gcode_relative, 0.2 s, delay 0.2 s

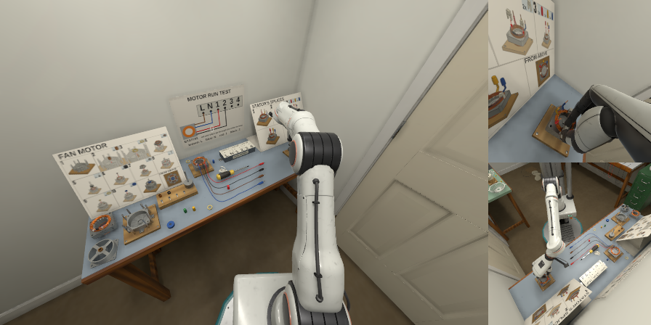R 808 -168 83, 2 -6 -100, 48 -88 6, 0, tips 22 51 177, 23 80 178, 9 63 94, -14 60 84, -31 58 76. Base. Head -1 42. Camera 27 154 665, 74 -2 -67, -2 -100 0

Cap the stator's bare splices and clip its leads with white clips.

G91 G1 X-2.6 Y4.0 Z9.5 A-0.1 B0.0 C0.6 S3.4
M100 (thumb) -0.1 -2.1 0.1
M100 (index) 0.0 1.4 0.1
